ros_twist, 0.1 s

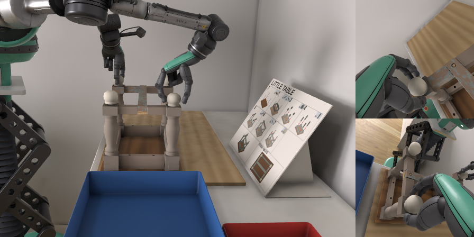R 439 -438 249, 1 -1 -100, -75 67 -2, 42, tips 16 19 125, 24 74 125, 6 77 126, -10 41 58, -22 41 52. L 376 -98 248, -1 -1 -100, -41 -91 1, 43, tips 16 -16 125, 24 -75 125, 6 -74 125, -10 -40 58, -22 -40 53. Base. Camera 24 -1293 459, 43 86 -27, 90 -44 4

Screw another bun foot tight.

right_twist: {linear: {x: 0.000, y: 0.000, z: 0.000}, angular: {x: 0.00, y: 0.00, z: 0.00}}
right_gripper: {position: 0.042}
right_thumb: {thumb_x: -0.013, thumb_y: -0.010, thumb_z: 0.000}
right_index: {index_x: 0.000, index_y: 0.000, index_z: 0.000}
right_middle: {middle_x: 0.000, middle_y: 0.000, middle_z: 0.000}
right_ring: {ring_x: 0.003, ring_y: -0.006, ring_z: 0.020}
right_little: {little_x: 0.002, little_y: -0.013, little_z: 0.025}
left_twist: {linear: {x: 0.000, y: 0.000, z: 0.000}, angular: {x: 0.00, y: 0.00, z: 0.00}}
left_gripper: {position: 0.043}
left_thumb: {thumb_x: 0.000, thumb_y: 0.000, thumb_z: 0.000}
left_index: {index_x: 0.000, index_y: 0.000, index_z: 0.000}
left_middle: {middle_x: 0.000, middle_y: 0.000, middle_z: 0.000}
left_ring: {ring_x: 0.000, ring_y: -0.009, ring_z: 0.025}
left_little: {little_x: 0.000, little_y: 0.000, little_z: 0.000}
cmd_vel: {linear: {x: 0.000, y: 0.000}, angular: {z: 0.00}}
